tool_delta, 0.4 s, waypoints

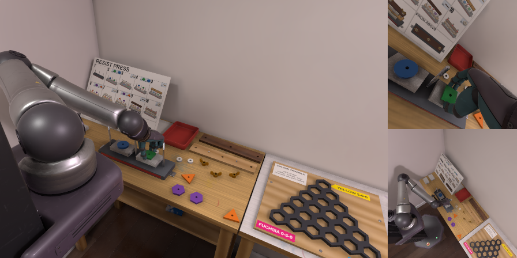R -123 636 757, 0 100 1, 43 -1 90, 36, tips 15 21 124, 24 72 125, 7 72 125, -10 42 58, -22 41 52. Base. Camera 700, 5 56 83, 100 -8 0

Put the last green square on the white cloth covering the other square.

R500500498500500500528t500482500i500517500m500517500r500500502l500498502 B500500501
